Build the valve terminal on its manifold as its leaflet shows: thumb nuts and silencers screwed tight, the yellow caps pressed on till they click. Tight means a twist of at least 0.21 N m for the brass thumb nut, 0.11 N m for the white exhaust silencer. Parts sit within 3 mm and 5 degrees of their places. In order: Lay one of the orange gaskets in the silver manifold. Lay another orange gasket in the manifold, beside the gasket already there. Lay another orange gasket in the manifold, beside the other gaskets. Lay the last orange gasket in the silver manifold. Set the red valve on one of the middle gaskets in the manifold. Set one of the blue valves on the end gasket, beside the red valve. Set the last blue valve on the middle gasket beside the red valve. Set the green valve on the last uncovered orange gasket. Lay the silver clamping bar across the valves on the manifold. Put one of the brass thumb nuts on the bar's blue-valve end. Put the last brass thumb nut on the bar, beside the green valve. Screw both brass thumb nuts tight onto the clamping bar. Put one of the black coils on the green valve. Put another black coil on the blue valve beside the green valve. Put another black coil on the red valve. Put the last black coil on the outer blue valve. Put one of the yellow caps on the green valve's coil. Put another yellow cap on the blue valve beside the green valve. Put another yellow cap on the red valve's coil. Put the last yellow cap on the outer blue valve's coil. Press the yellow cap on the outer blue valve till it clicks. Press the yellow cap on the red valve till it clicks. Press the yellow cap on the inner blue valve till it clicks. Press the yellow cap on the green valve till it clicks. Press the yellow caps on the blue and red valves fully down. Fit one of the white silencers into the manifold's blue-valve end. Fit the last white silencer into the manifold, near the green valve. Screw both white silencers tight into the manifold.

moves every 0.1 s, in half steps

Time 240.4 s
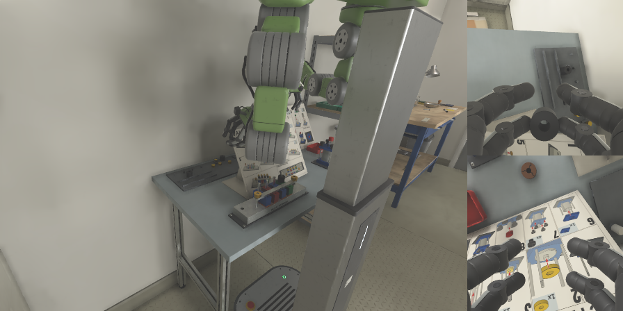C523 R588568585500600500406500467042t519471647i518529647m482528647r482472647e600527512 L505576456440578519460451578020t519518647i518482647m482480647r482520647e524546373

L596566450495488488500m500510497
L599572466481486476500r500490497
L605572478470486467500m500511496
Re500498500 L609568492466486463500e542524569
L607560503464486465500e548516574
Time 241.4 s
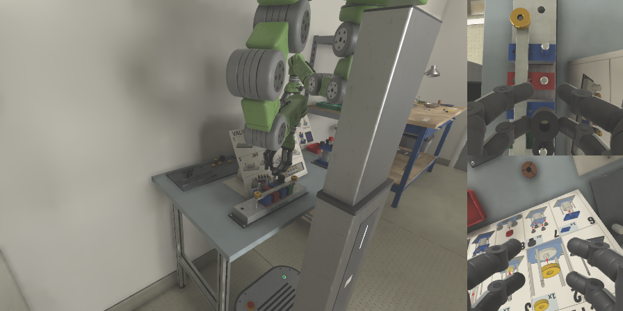C523 R588568585500600500406500467042t519471647i518529647m482528647r482472647e600526511 L546602451473594478437500577020t519518647i518482647m482480647r482520647e526547398

Lm500513496r500487496
hold
hold
L501508498m500514496
L501514498m500514495r500486495
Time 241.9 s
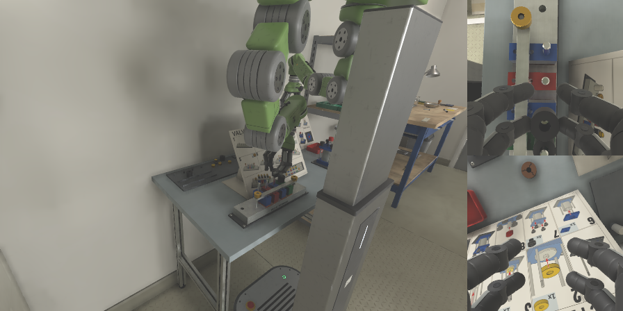C523 R588568585500600500406500467042t519471647i518529647m482528647r482472647e600526511 L546603451473594478437500577020t519518647i518482647m482480647r482520647e526547397

L500512497e498504499
L500510497e500500497
L500508497m500515495r500485495e500502497
L500506497e498502499
L500504497e498500499
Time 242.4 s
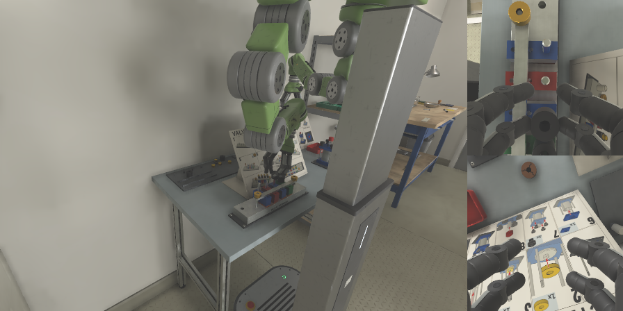C523 R588568585500600500406500467042t519471647i518529647m482528647r482472647e600526511 L546606451473594478437500577020t519518647i518482647m482481647r482520647e526548397

Lr500484495e498500499
Lm500516495
Lr500484494
L501502498m500516494
L501516498r500483494
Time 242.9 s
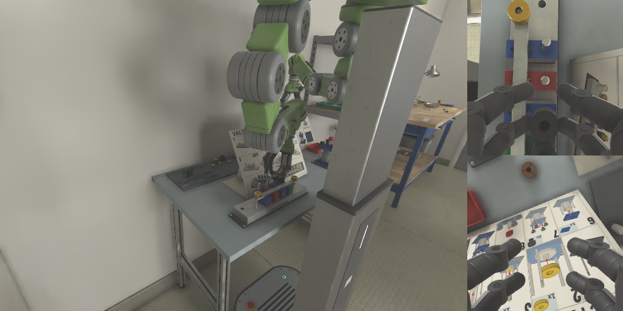C523 R588568585500600500406500467042t519471647i518529647m482528647r482472647e600526511 L546606451473594478436500577020t519518647i518482647m482480647r482519647e526548397

L500530497m500517494
L500534497
L500530497
L500516497m500517493
L500504497m500518493r500482494
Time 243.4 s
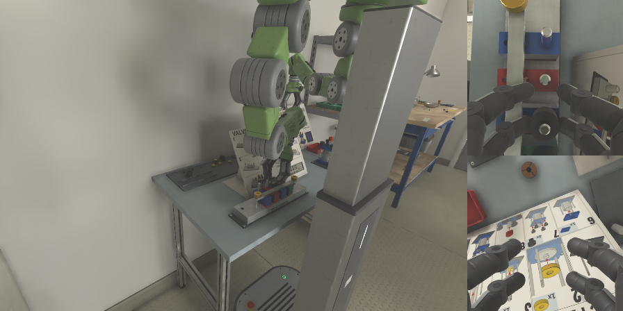C523 R588568585500600500406500467042t519471647i518529647m482528647r482472647e600526511 L546613451473594478437500577020t519518647i518482647m482481647r482519647e526553397

hold
Lr500482493
Lt500503500i500497500m500515494r500484494
L500500497500498500500t500508500i500492500m500509495r500491495
Lt500510500i500490500m500505495r500495495
Lt500508500m500504496r500497496
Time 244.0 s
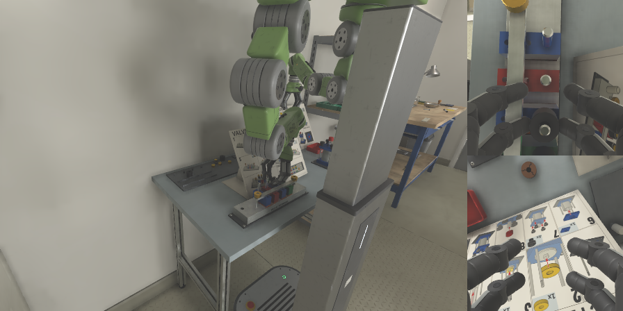C523 R588568585500600500406500467042t519471647i518529647m482528647r482472647e600526511 L546613451474594478436500577036t519526647i518474647m482480645r482520645e526553397

L501498498m500502497r500498497
Lm500501498r500499499
Lm500499499r500500499
L500498497m500498500r500502500
Lm500497501r500503501
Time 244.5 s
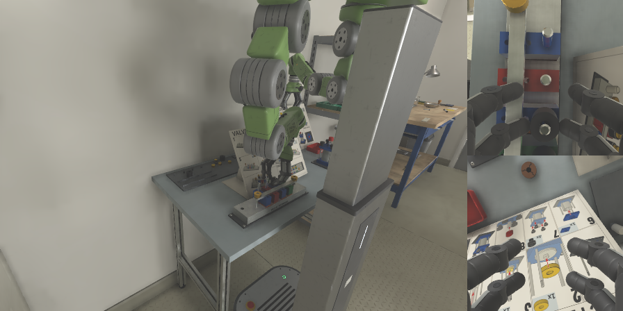C523 R588568585500600500406500467042t519471647i518529647m482528647r482472647e600526511 L546613451474594478436500577041t519529647i518472647m482478643r482522644e526553397

Lm500496502r500504502
Lm500494503r500506503
Lr500505502
hold
hold
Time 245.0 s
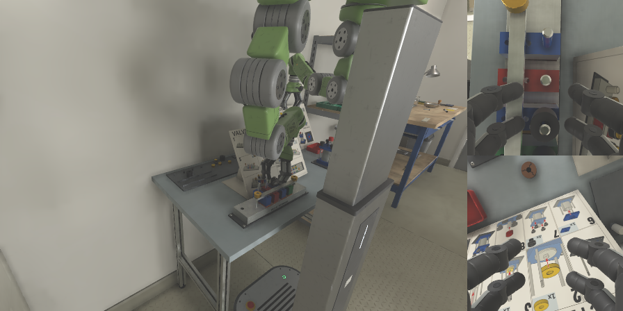C523 R588568585500600500406500467042t519471647i518529647m482528647r482472647e600526511 L546613451474594478436500577041t519529647i518472647m482472647r482528647e526553397

L493470496506500502500m500499500
L480440493510496506500
L447432482520486514500
L412436474530476520500
L393436475539472522500
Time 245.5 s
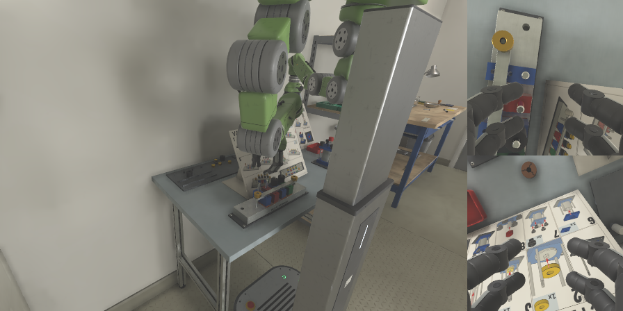C523 R588568585500600500406500467042t519471647i518529647m482528647r482472647e600526511 L532598448466594492428480566041t519529647i518472647m482471647r482528647e521547386

L389436483544470519500
L393430499539472507500
L403422516528474492500
R503500500e500498500 L411424535518476484500e605534543
L415428551514478480500
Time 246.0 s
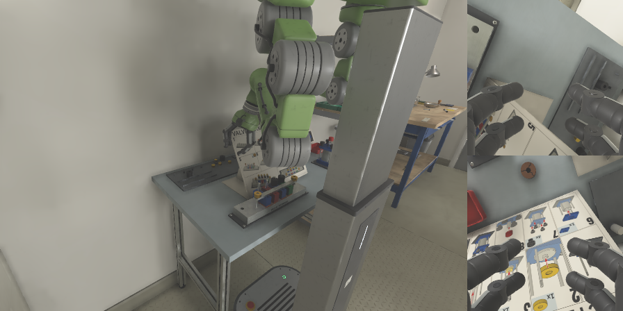C523 R587568584500600500406500467042t519471647i518529647m482528647r482472647e600526511 L505579453471595509413469538041t519529647i518472647m482471647r482528647e535549375

L411442569511476481500
L403458578510472485500
L398484581504470485500
L398510581497468485500
L406540575493464486500e429486607
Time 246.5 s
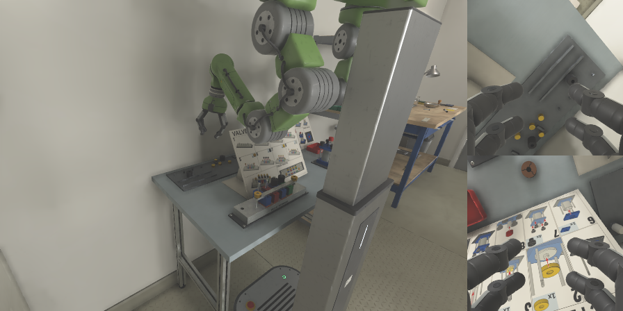C523 R587568585500600500406500467042t519471647i518529647m482528647r482472647e600526511 L479575475486599505402485511041t519529647i518472647m482471647r482528647e529547411

L416570563491462489500e438494584
L429594550486462491500
L440608541482464487500
L445612535476466485500
L447616529472470484500
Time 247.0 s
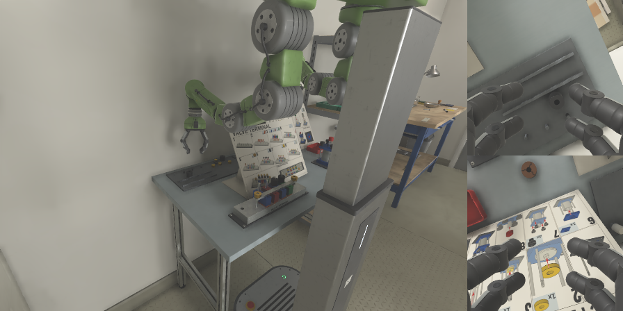C523 R588568585500600500406500467042t519471647i518529647m482528647r482472647e600526511 L462602487502598481402498479041t519529647i518472647m482471647r482528647e510547435

L456602521479474488500
L470578514490478494500
L484546507497486500500
L494516500
hold
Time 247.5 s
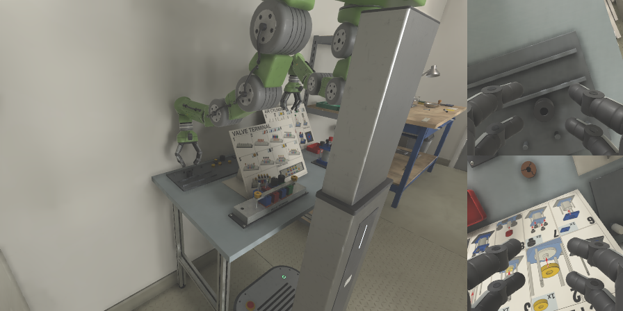C523 R587568585500600500406500467042t519471647i518529647m482528647r482472647e600525511 L456617490510596473406500466041t519529647i518472647m482471647r482528647e499546447

hold
L503522497507500504500
L501544496515500504500
L500550497510500503500
L500544497
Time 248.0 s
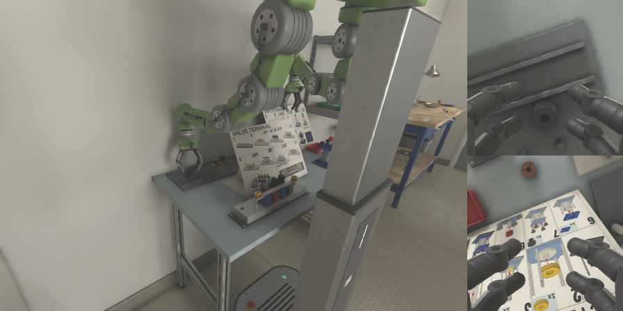C523 R587568585500600500406500467042t519471647i518529647m482528647r482472647e600525511 L456626489507598480406500466041t519529647i518472647m482471647r482528647e501550443

L501534498
L503524497502500501500
L503510497
L500502497
hold
hold
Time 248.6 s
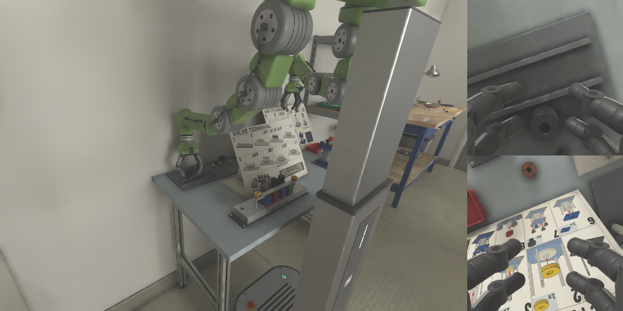C523 R588568585500600500406500467042t519471647i518529647m482528647r482472647e600525511 L456630489507598480406500466041t519529647i518472647m482471647r482528647e500551444

Lt500497500i500503500m500503500r500497500
Lt500491500i500508500m500508500r500492500
Lt500498500i500503500m500503500r500497500
Lt500493498i500510498m500510498r500490498
Lt500496500i500503500m500503500r500497500
Li500504500m500504500r500496500
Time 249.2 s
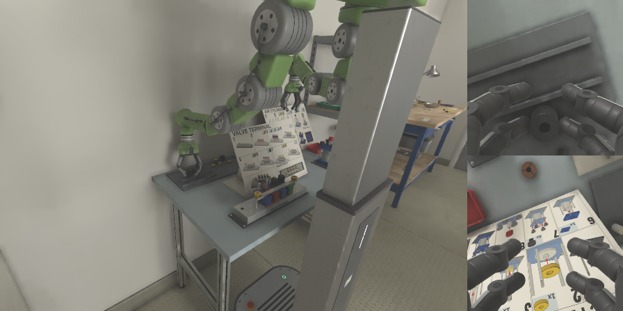C523 R588568585500600500406500467042t519471647i518529647m482528647r482472647e600525511 L456630489507598480406500466024t519521646i518480646m482479646r482521646e500551444

Lt500500501i500499501m500499501r500501501
Lt500497499i500506498m500507498r500493498
Lt500492497i500514495m500515495r500485495
L503498497t500488495i500518492m500520492r500480492
L503492497t500491496i500514495
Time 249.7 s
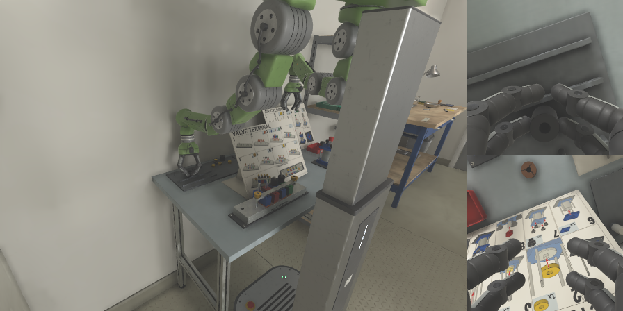C523 R587568585500600500406500467042t519471647i518529647m482528647r482472647e600525511 L456630489507598480406500466005t519512644i518491642m482480646r482519646e500551444

L504470495500502500500t500506503i500491505m500502501r500498501
L508444494502506501500i500486506
L520416488505516504500i500487505
L532394480508524506500m500504500
L541380477513528513500m500505499r500496499
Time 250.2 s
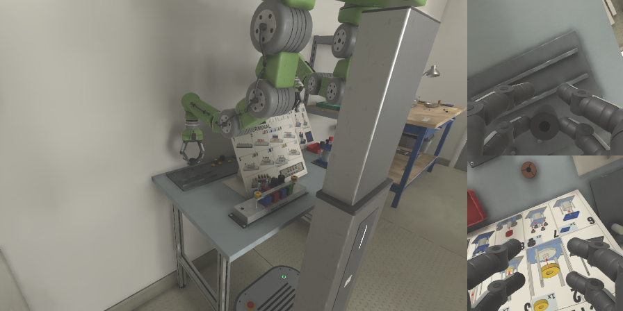C523 R587568585500600500406500467042t519471647i518529647m482528647r482472647e600525511 L461609487499599485402496480020t519518647i518482646m482479648r482521648e508552436

L543376476517530520500r500495499
L547378472516532521500m500505498r500495498
L552382466511534517500m500506498r500494498
L559392455504534514500
L567408444498536512500m500506498r500494498
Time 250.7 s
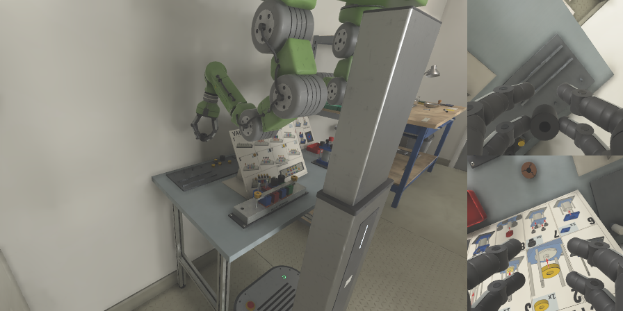C523 R588568585500600500406500467042t519471647i518529647m482528647r482472647e600525511 L475578477479598501403479509020t519518647i518482646m482480648r482520648e524548418

Re499502502 L579438428498534512500m500507497r500493497e560462407
L589470413498532512500
L594500407497532513500m500508497
L591526407495532512500r500492497
L588548414492532506500
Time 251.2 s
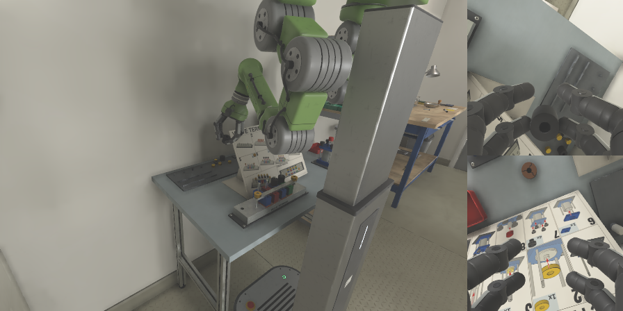C523 R588568585500600500406500467042t519471647i518529647m482528647r482472647e600526511 L500575455469595508413468539020t519518647i518482646m482480647r482520647e538545385

L586568426487532503500m500509498r500491498
L587580440486530501500
L591582454483530499500
L596578473473532488500m500510497r500490497
L599568491465532479500
